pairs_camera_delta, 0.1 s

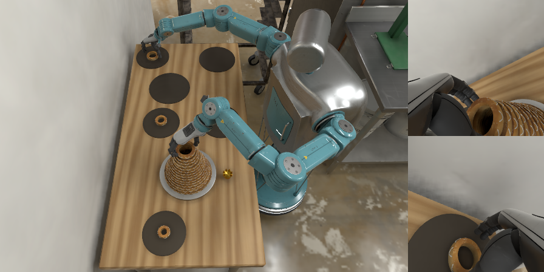R -287 -458 1554, -2 53 85, -88 -41 23, 88, tips 15 -5 125, 21 98 126, 4 98 126. L -68 42 1017, -2 54 84, 91 -34 24, 65, tips 15 -7 124, 21 -88 125, 4 -86 125. Base. Camera 1976, 1 -54 -84

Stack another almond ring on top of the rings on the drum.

R: position x=-1 y=+6 z=+8 rotation rx=+0.4 ry=-0.2 rz=-0.4 grip=-11 thumb thumb_x=+0 thumb_y=+8 thumb_z=+0 index index_x=+0 index_y=-4 index_z=+0 middle middle_x=+0 middle_y=-3 middle_z=+0 | L: position x=+0 y=+3 z=+4 rotation rx=+0.0 ry=-0.1 rz=+0.6 grip=-15 thumb thumb_x=+1 thumb_y=-14 thumb_z=+0 index index_x=+0 index_y=+9 index_z=+0 middle middle_x=+0 middle_y=+5 middle_z=-1 | base forward=+0 left=+0 turn_left=+0.0
